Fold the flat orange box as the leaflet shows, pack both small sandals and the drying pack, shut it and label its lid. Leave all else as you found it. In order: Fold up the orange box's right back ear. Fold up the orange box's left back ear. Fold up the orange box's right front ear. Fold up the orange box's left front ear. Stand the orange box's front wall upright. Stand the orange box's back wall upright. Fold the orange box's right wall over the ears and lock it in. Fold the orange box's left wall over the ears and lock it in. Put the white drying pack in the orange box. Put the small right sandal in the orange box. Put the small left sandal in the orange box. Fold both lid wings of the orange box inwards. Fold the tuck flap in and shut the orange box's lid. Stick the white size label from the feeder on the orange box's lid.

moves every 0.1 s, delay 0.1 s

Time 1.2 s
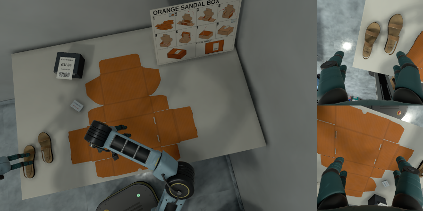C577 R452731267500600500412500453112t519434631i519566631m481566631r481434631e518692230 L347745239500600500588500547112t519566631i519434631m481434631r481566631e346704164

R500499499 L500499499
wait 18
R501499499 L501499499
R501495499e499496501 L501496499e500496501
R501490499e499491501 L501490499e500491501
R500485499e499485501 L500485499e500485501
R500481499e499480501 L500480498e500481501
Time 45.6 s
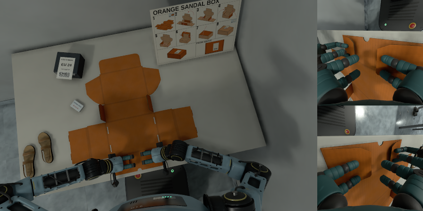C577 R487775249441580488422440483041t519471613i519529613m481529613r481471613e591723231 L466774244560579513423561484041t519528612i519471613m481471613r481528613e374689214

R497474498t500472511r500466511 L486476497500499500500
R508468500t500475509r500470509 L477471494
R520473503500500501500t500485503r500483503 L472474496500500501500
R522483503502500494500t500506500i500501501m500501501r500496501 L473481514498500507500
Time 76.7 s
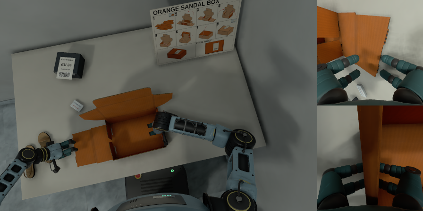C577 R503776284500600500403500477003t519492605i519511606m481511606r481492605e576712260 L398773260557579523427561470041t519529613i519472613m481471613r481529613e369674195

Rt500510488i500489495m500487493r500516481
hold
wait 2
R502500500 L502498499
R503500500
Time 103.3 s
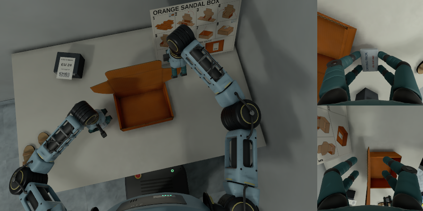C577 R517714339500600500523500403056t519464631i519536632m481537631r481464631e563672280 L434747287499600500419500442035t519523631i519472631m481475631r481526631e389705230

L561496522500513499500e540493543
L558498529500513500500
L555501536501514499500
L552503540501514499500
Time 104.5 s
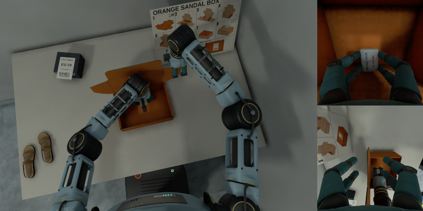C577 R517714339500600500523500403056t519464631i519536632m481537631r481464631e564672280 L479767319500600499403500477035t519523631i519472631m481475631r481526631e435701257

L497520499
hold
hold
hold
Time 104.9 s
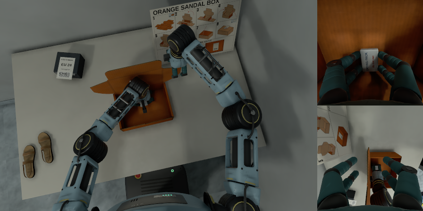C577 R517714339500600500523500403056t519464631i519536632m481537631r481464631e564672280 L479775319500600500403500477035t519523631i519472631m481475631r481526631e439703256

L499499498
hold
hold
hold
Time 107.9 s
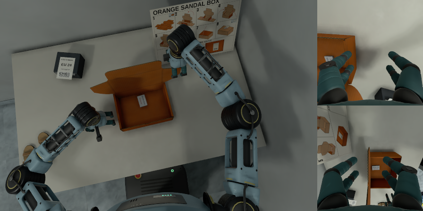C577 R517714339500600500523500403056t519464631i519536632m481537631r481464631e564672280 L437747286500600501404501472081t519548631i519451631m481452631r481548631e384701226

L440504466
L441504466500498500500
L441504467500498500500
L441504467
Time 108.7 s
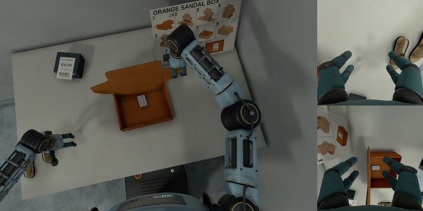C577 R516714339500600500523500403056t519464631i519536632m481537631r481464631e563672280 L391751261500600500405500468081t519548631i519451631m481452631r481548631e368667193

L445503468500498500500e507469482
L450502471e506480486
L467501481500499501500
L484500490
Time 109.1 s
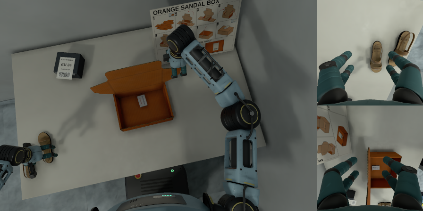C577 R517714339500600500523500403056t519464631i519536632m481537631r481464631e563672280 L373752251501600500406501466080t519548631i519451631m481452631r481548631e371654186

hold
hold
hold
hold
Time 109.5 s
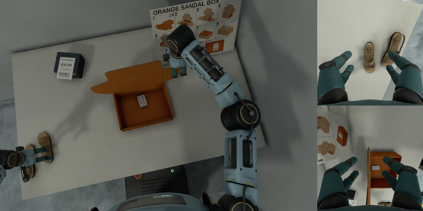C577 R516714339500600500523500403056t519464631i519536632m481537631r481464631e563672280 L366752248500600500406500465080t519548631i519451631m481452631r481548631e371652185

hold
L503499499
L503500500
hold
hold
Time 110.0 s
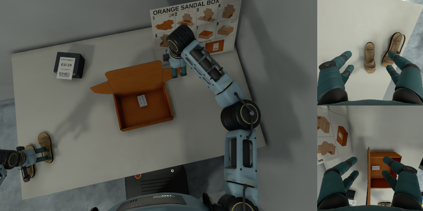C577 R517714339500600500523500403056t519464631i519536632m481537631r481464631e563672280 L367752248500600500406500465080t519548631i519451631m481452631r481548631e371652185

L501499499
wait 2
L498513508t500496500i500504500m500504500r500495500
L495527516500499500500
L494538520t500496500m500504500r500495500
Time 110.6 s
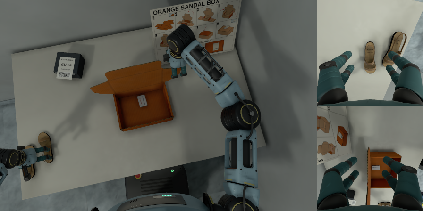C577 R517714339500600500523500403056t519464631i519536632m481537631r481464631e563672280 L366755249500600500406500465077t519546631i519453631m481454631r481546631e371654186

L494541518500498500500t500495500i500504500m500504500r500495500
L497538511i500504500m500505500r500495500
L499533505t500495500i500504500r500495500
L500526501t500495500i500504500m500505500r500495500
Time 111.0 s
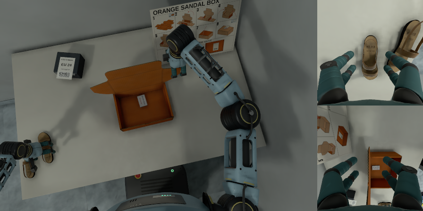C577 R516714339500600500523500403056t519464631i519536632m481537631r481464631e563672280 L364768255501600500407501464069t519541631i519456631m481457631r481541631e368668192

L501520500t500495500i500504500m500505500r500495500
L501512499t500495500i500504500m500505500r500495500
Lt500495500i500504500m500505500r500495500
Lt500495500i500505500m500505500r500495500
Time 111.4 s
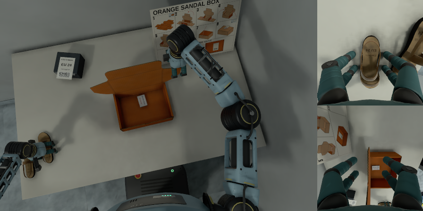C577 R517714339500600500523500403056t519464631i519536632m481537631r481464631e563672280 L364776255500600500407500463058t519535631i519461631m481463631r481535631e369674194

L501499499t500495500i500505500m500505500r500495500
Lt500495500i500505500m500505500r500495500
Lt500495500i500505500m500505500r500495500
Lt500495500i500505500m500505500r500495500
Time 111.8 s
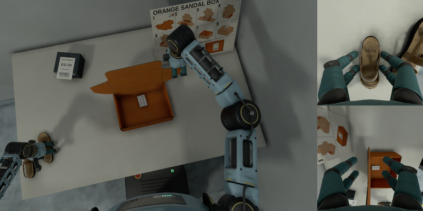C577 R517714339500600500523500403056t519464631i519536632m481537631r481464631e563672280 L364776255500600500407500463047t519529631i519466631m481469631r481530631e369674194

Lt500494500i500505500m500505500r500495500
Lt500494500i500506500m500500499r500500499
Lt500500499i500506500r500501500
Li500506500r500501500
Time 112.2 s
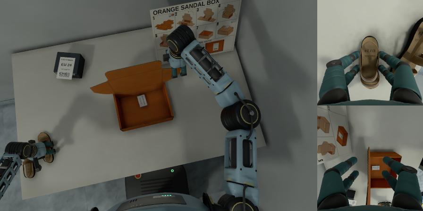C577 R516714339500600500523500403056t519464631i519536632m481537631r481464631e563672280 L364776255500600500407500463036t519524632i519472632m481469631r481528631e369674194

Lt500498499i500502499m500502500r500498500
Lt500491498i500506498m500508499r500491498
Lt500487497i500512496m500514497r500485496
Lt500487497i500517495m500518496r500483496
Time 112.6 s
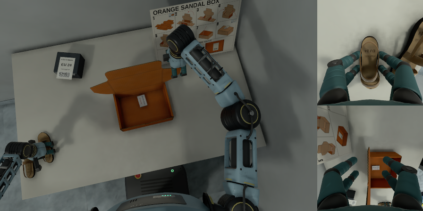C577 R516714339500600500523500403056t519464631i519536632m481537631r481464631e563672280 L364776255500600500407500463034t519524631i519474631m481470631r481528631e369674194

Lr500485496
hold
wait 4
L501496499
L501483499
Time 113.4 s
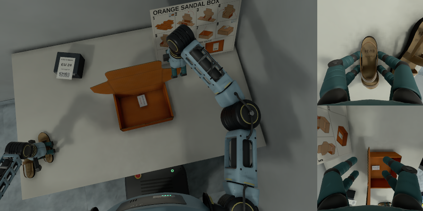C577 R516714339500600500523500403056t519464631i519536632m481537631r481464631e563672280 L364776255500600500407500463029t519521630i519476631m481473631r481524630e369674194

L501467499
L501456499
L501452499
L501452500
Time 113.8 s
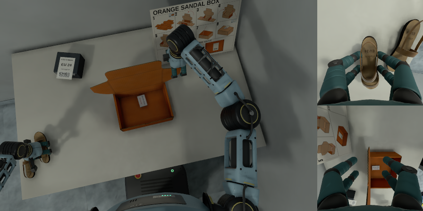C577 R516714339500600500523500403056t519464631i519536632m481537631r481464631e563672280 L364767255500600500407500463029t519521630i519476631m481473631r481524630e368668192

L501455499
L501468500
hold
hold
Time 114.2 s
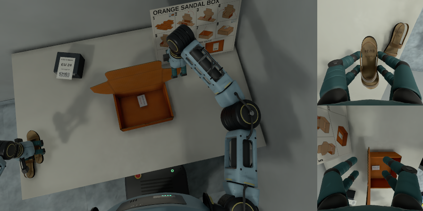C577 R517714339500600500523500403056t519464631i519536632m481537631r481464631e563672280 L364751255500600500407500463029t519521630i519476631m481473631r481524630e370659188

hold
hold
L522497507500503500500
L543496515500505501500
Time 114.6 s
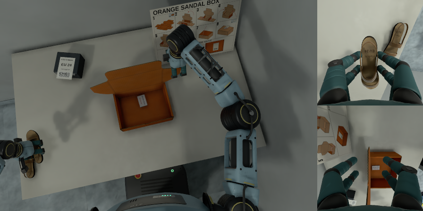C577 R516714339500600500523500403056t519464631i519536632m481537631r481464631e563672280 L364751256500600500407500464029t519521630i519476631m481473631r481524630e370658188

L559495521500507501500
L562495522500506500500
L562495522501507499500
L561495522501507499500
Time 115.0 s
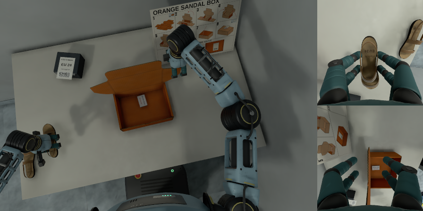C577 R517714339500600500523500403056t519464631i519536632m481537631r481464631e563672280 L384750263499600500404499471029t519521630i519476631m481473631r481524630e369666192

L561495522500507500500
L562495522500506500500e510549536
L562495522500507500500e515546541
L562495522501507500500
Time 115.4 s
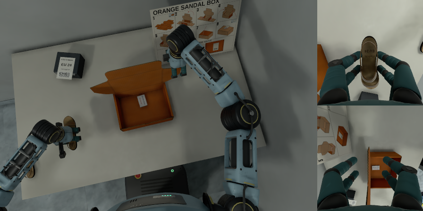C577 R516714339500600500523500403056t519464631i519536632m481537631r481464631e563672280 L406748271500600500402500479029t519521630i519476631m481473631r481524630e370682202

L562495522501507500500
L562495522500507500500
L562495522500507499500
L561495522500507499500
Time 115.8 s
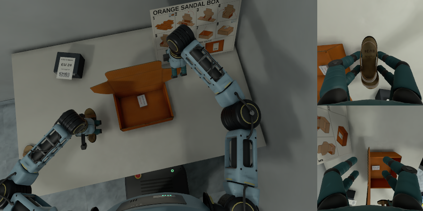C577 R517714339500600500523500403056t519464631i519536632m481537631r481464631e563672280 L425747279499600500401499486029t519521630i519476631m481473631r481524630e378696218

L561495522501507499500
L561496522501507500500
L561497522501507500500
L561498523501507500500
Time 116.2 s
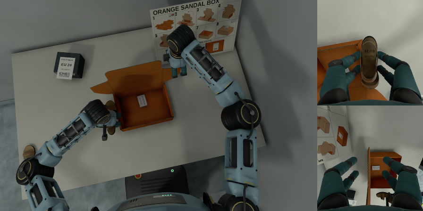C577 R517714339500600500523500403056t519464631i519536632m481537631r481464631e563672280 L449745288500600499400500496029t519521630i519476631m481473631r481524630e392704235

L561500523501507499500
L560501524501507499500t500491498m500516496
L559502524501507499500
L559503525501506500500
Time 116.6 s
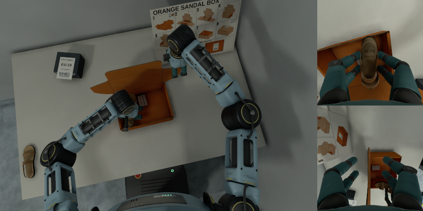C577 R517714339500600500523500403056t519464631i519536632m481537631r481464631e563672280 L471746297499600499400499505029t519521631i519476631m481473631r481524630e410705248

L556510523501506499500
L551519521501506499500
L534536514
L518550507t500490497i500513496m500515495r500489497
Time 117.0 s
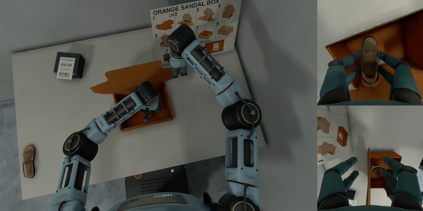C577 R517714339500600500523500403056t519464631i519536632m481537631r481464631e564672280 L491750305499600499401499512029t519522631i519477630m481474631r481523630e430702256

L504556502
L499554500
L497543499
L498532499
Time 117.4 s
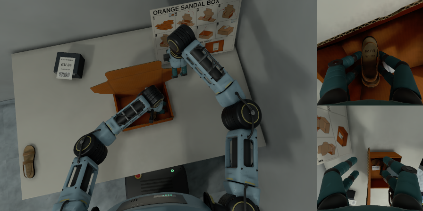C577 R517714339500600500523500403056t519464631i519536632m481537631r481464631e564672280 L494769307499600499401499513029t519522631i519477630m481474630r481523630e438706254

L498518499
hold
L498502499
hold
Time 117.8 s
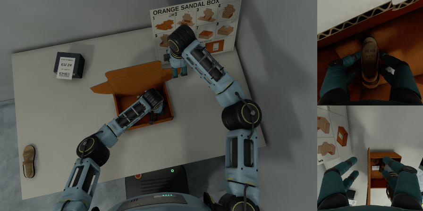C577 R517714339500600500523500403056t519464631i519536632m481537631r481464631e564672280 L494775307500600500401500513029t519522631i519477630m481474630r481523630e440708253

hold
L499501499t500492498i500510498m500511497r500492498
L499502499t500497499i500503499m500504499r500497499
Lt500501500i500499500m500499500r500501500
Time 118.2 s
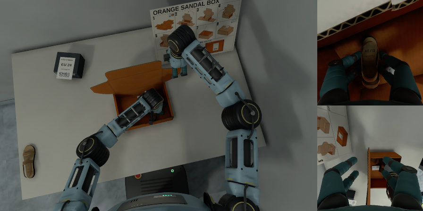C577 R517714339500600500523500403056t519464631i519536632m481537631r481464631e563672280 L493775307500600501401500513029t519522631i519476631m481473630r481523630e440708253

L499498499t500503500i500497500m500497500r500503500
L499479499t500505500i500496500m500496500r500505501
L497457498t500520500i500483500m500483501r500519501
L490443496t500525500i500478500m500478501r500524501
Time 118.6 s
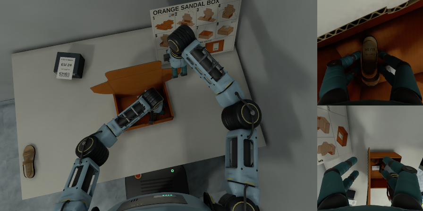C577 R517714339500600500523500403056t519464631i519536632m481537631r481464631e563672280 L493771307500600500401500513037t519526631i519473631m481470630r481527630e439708253

L479443492500499500500t500519499m500484500r500519500e470487507
L463456487499498500500m500493500
L449471483499497500500t500502500i500496500
L441483480499496500500
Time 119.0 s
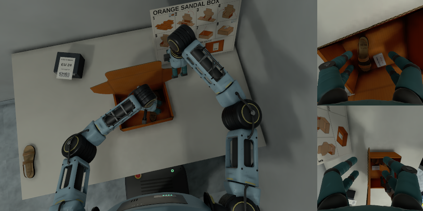C577 R517714339500600500523500403056t519464631i519536632m481537631r481464631e564672280 L485753304500600501401500512079t519548631i519453631m481452631r481547631e429704255

L437488480499496501500
L437490479499496501500
L437491479499496501500
L438492478499496500500
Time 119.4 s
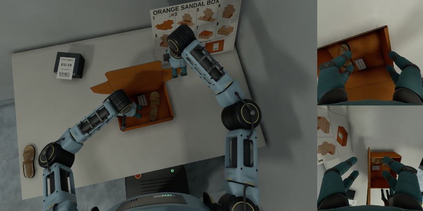C577 R517714339500600500523500403056t519464631i519536632m481537631r481464631e564672280 L463749297500600501400500507080t519548631i519452631m481452631r481548631e409705247

L438492478499496500500
L439495475499496500500
L440497472499495501500
L442500468499495501500
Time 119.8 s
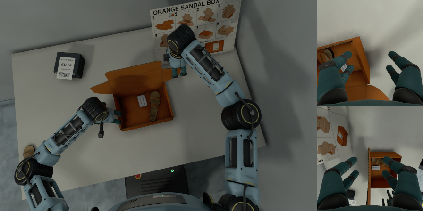C577 R517714339500600500523500403056t519464631i519536632m481537631r481464631e564672280 L441747289501600501400501502080t519548631i519452631m481452631r481548631e392703235

L443501465499496501500
L444503464499496500500
L444503464499496500500
L444503464499496501500
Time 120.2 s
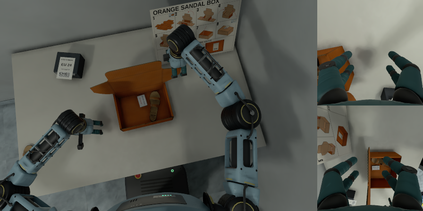C577 R517714339500600500523500403056t519464631i519536632m481537631r481464631e563672280 L421748278500600501400501496080t519548631i519452631m481452631r481548631e377695217

L445503464500496501500
L445503464500496501500
L446502465500496500500
L446502465499496500500
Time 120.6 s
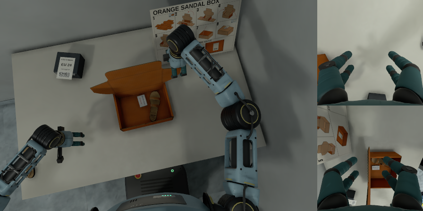C577 R516714339500600500523500403056t519464631i519536632m481537631r481464631e563672280 L401749265500600501400500492080t519548631i519452631m481452631r481548631e369678199

L446502465499496500500
L445502464499496501500e507456476
L445502464500496501500e509464478
L446502464500496501500
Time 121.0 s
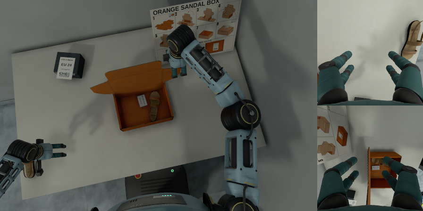C577 R517714339500600500523500403056t519464631i519536632m481537631r481464631e563672280 L381750253500600500401500487080t519548631i519452631m481452631r481548631e370658188

L446503464500496501500
L446503465500496500500
L446503465500496500500
L449502466500496501500
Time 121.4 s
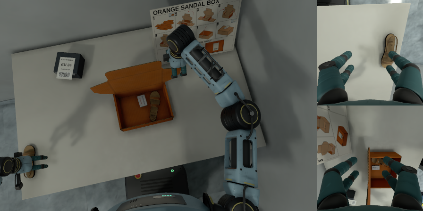C577 R517714339500600500523500403056t519464631i519536632m481537631r481464631e563672280 L362752240501600501402501482080t519548631i519452631m481452631r481548631e373648182

L454502470499496501500
L470501479
L486500490
L498499497500500501500
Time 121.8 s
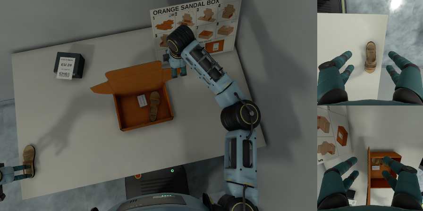C577 R516714339500600500523500403056t519464631i519536632m481537631r481464631e563672280 L347753231501600500402501478080t519548631i519452631m481452631r481548631e374647179

hold
hold
L499513508500502500500t500496500i500505500m500504500r500494500
L497527517500503500500
